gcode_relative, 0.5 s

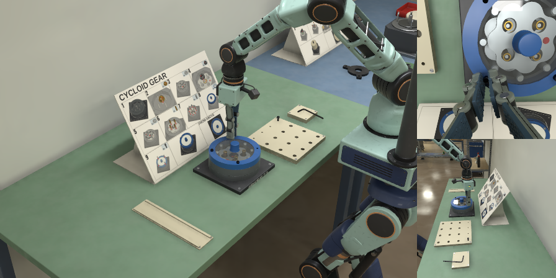R 448 228 83, -1 1 -100, -27 96 1, 9. Base. Camera -505 1442 1064, 55 -63 -55, -76 -65 0

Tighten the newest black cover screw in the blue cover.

G91 G1 X0.1 Y0.0 Z0.9 A0.2 B-0.2 C-2.2 S0.0
